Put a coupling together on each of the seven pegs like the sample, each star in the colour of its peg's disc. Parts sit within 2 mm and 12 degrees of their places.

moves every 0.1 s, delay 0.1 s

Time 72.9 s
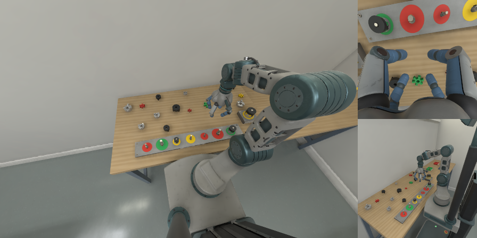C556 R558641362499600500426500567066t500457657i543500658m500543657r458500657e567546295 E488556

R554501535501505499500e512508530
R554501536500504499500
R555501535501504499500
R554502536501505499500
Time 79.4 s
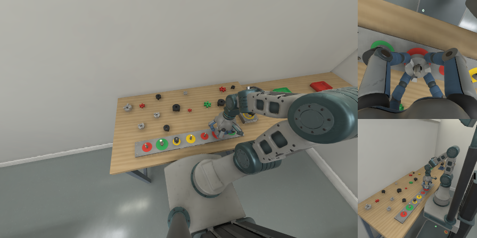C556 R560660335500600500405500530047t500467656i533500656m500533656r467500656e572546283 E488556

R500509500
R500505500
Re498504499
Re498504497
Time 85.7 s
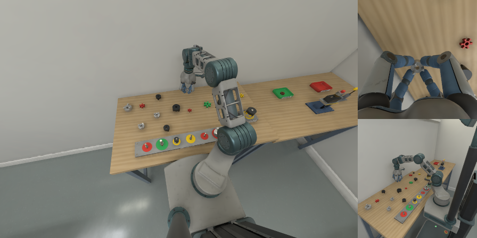C556 R515653415500600501415500447025t500477656i522500656m500522656r478500656e540570350 E488556

R512499459499537500500
R511500459499537500500e516485468
R511500458499538500500
R512499458499538500500
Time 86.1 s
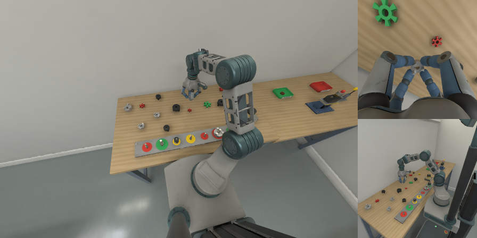C556 R520652398500600501400500499025t500477656i522500656m500522656r478500656e546561335 E488556

R512500459499537500500
R512500459499537501500
R512500459499538501500
R511499459499538500500
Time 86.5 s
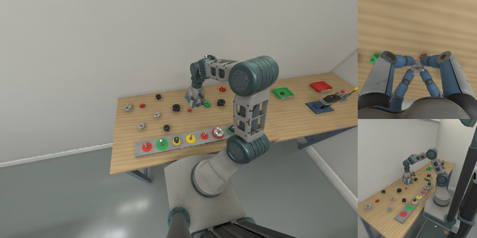C556 R525652380500600501415500553025t500477656i522500656m500522656r478500656e553554322 E488556

R511500459499538500500
R512500459499538500500
R512500459499538500500
R511499459499537500500
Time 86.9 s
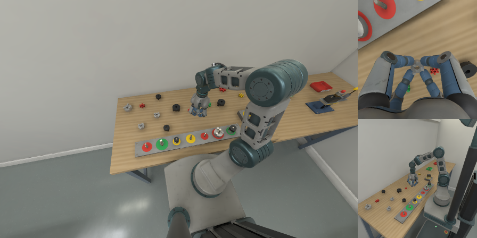C556 R530652362500600500456500590025t500477656i522500656m500522656r478500656e559549308 E488556

R511499459499537500500
R512500459499538500500
R512500461500537500500
R510500465500532500500
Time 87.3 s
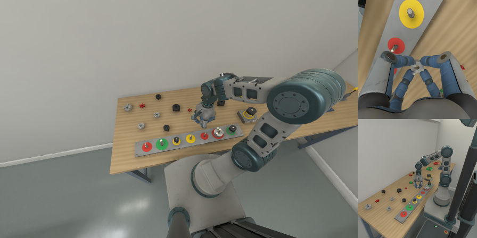C556 R534652347500600500503500600025t500477656i522500656m500522656r478500656e566547294 E488556

R508501471499526500500e510499475
R506504480499519500500
R503506488499512501500
R501505495
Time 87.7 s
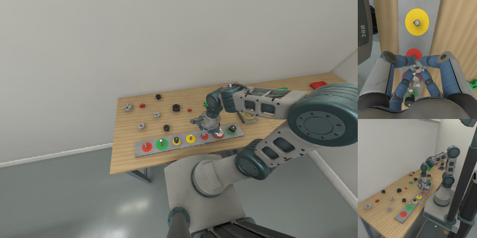C556 R538652333500600500546499589025t500477656i522500656m500522656r478500656e571546283 E488556

hold
hold
hold
R500509500
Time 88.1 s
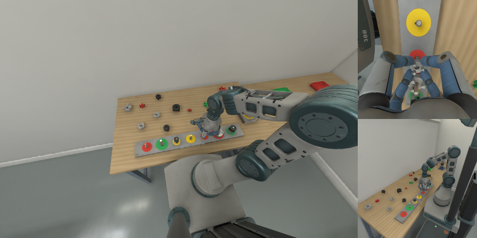C556 R539654331499600500552500585025t500477656i522500656m500522656r478500656e571546282 E488556

R500518500e490502509
R500519500
R500513500
R500509501
